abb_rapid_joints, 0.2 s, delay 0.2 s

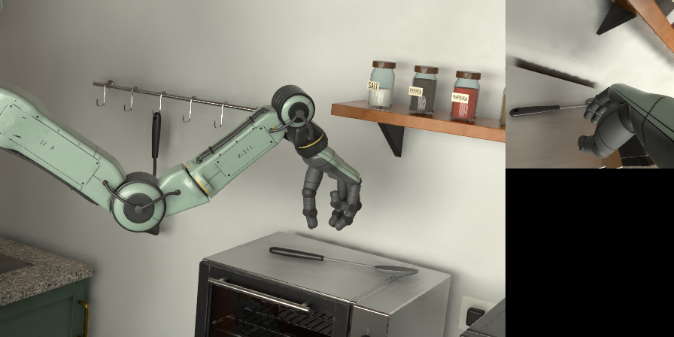R joints -40 50 82 12 -99 -14, 586 507 120, -3 -3 -100, 50 87 -4, 36, tips 20 28 148, 31 83 150, 8 83 149, -14 48 79. Torso joints 830. Camera 1344 -975 551, -53 83 -20, 83 55 8
MoveAbsJ [-40.3,50.2,81.9,11.8,-99.3,-14.1], vmax, fine, tool0;
g_MoveTo 35.9;
Set_thumb [19.7,28.2,148.3];
Set_index [30.5,82.8,149.6];
Set_middle [7.8,83.5,149.4];
Set_ring [-13.7,48.2,79.5];
Set_torso [830.1];

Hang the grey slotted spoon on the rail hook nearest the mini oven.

MoveAbsJ [-41.4,52.1,72.3,20.9,-95.4,-27.8], vmax, fine, tool0;
g_MoveTo 36.1;
Set_thumb [19.7,28.4,148.6];
Set_index [30.5,83.3,150.2];
Set_middle [7.8,83.3,149.9];
Set_ring [-13.2,48.3,79.8];
